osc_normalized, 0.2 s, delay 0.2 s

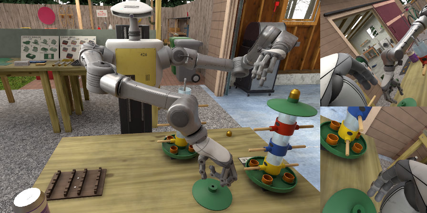R 772 176 73, 0 0 -100, 57 82 0, 39, tips 14 23 134, 26 78 136, 7 79 135, -10 43 71. L 552 435 312, 29 -40 -87, -51 70 -50, 66, tips 12 -10 134, 25 -92 136, 7 -92 135, -11 -44 72. Base. Camera 1180 -81 513, -89 18 -41, 20 98 1

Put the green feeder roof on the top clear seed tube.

[0.000, 0.000, 0.000, -0.001, 0.006, 0.002, 0.23, 0.000, 0.000, 0.000, 0.000, 0.000, 0.000, 0.000, 0.000, 0.000, 0.000, 0.000, 0.000, 0.000, 0.000, 0.000, 0.000, 0.000, 0.000, -0.28, 0.000, 0.000, 0.000, 0.000, 0.000, 0.000, 0.000, 0.000, 0.000, 0.000, 0.000, 0.000, 0.000, 0.000, 0.000]
